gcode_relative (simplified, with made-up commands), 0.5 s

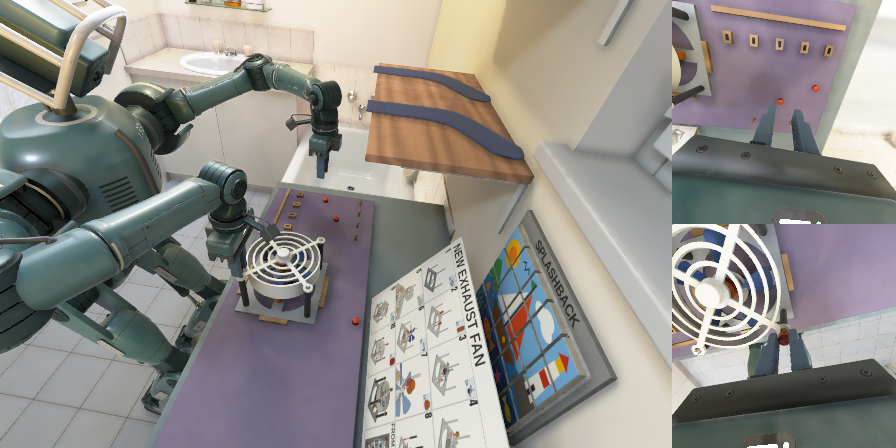R 396 -126 156, 0 0 -100, -2 -100 0, 15. L 506 227 188, 1 1 -100, 11 99 1, 23. Base. Camera 622 -532 675, -6 75 -66, 99 15 7

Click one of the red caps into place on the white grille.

T1 G91 G1 X0.2 Y0.6 Z-4.0 A0.5 B-0.2 C-0.5 S0.0
